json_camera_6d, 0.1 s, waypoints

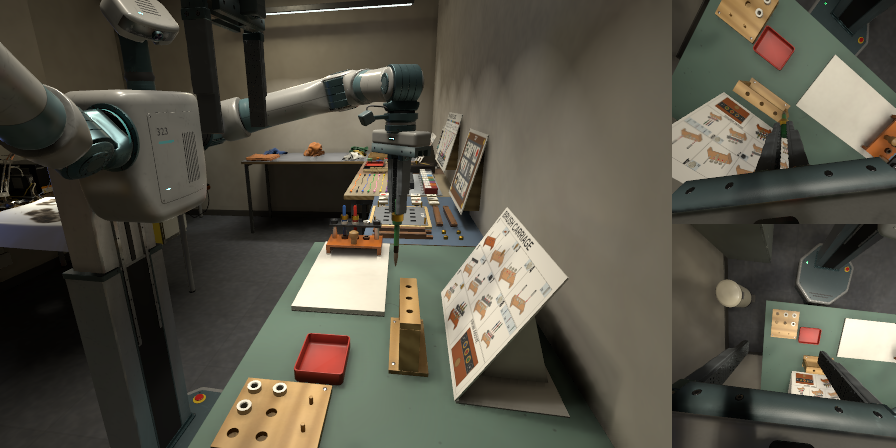R -132 -139 502, 2 95 30, 20 -30 93, 128. L 137 -36 829, 2 95 31, -59 -24 77, 11. Base. Camera 528, -3 -95 -30
{"right": {"position": [-0.132, -0.139, 0.502], "rotation": [-0.979, -0.040, 0.201, 0.204, -0.301, 0.932], "gripper": 0.128}, "left": {"position": [0.137, -0.036, 0.829], "rotation": [-0.810, 0.195, -0.553, -0.586, -0.243, 0.773], "gripper": 0.011}, "base": [0.000, 0.000, 0.000]}

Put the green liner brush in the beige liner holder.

{"right": {"position": [-0.131, -0.139, 0.503], "rotation": [-0.979, -0.040, 0.201, 0.204, -0.300, 0.932], "gripper": 0.128}, "left": {"position": [0.141, -0.013, 0.756], "rotation": [-0.810, 0.203, -0.550, -0.586, -0.234, 0.776], "gripper": 0.000}, "base": [0.000, 0.000, 0.000]}
